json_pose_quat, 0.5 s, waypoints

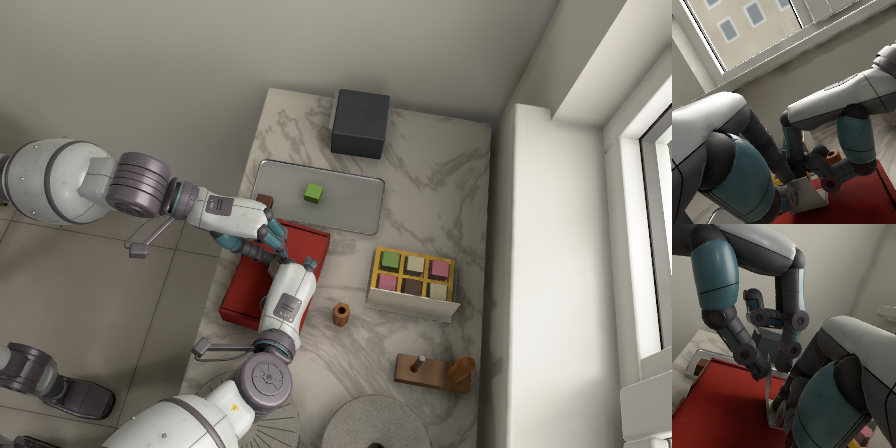R 619 377 871, -14 55 -82, 19 83 53, 0, tips 30 55 100, 26 61 154, 9 55 93. L 585 386 916, 52 1 -86, -83 -25 -50, 0, tips 22 -44 153, 25 -69 154, 9 -56 79. Base. Camera 766 40 1792, -10 45 -89, 95 31 5
{"right": {"position": [0.619, 0.377, 0.871], "rotation": [0.097, -0.070, -0.951, -0.284], "gripper": 0.000, "thumb": [0.030, 0.055, 0.100], "index": [0.026, 0.061, 0.154], "middle": [0.009, 0.055, 0.093]}, "left": {"position": [0.585, 0.386, 0.916], "rotation": [0.169, -0.762, 0.590, -0.207], "gripper": 0.000, "thumb": [0.022, -0.044, 0.153], "index": [0.025, -0.069, 0.154], "middle": [0.009, -0.056, 0.079]}, "base": [0.000, 0.000, 0.000]}

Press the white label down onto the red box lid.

{"right": {"position": [0.619, 0.377, 0.864], "rotation": [0.097, -0.066, -0.953, -0.279], "index": [0.026, 0.055, 0.152]}, "left": {"position": [0.587, 0.386, 0.924], "rotation": [0.170, -0.762, 0.590, -0.208], "gripper": 0.009, "thumb": [0.021, -0.035, 0.153], "index": [0.024, -0.076, 0.154], "middle": [0.009, -0.053, 0.091]}}
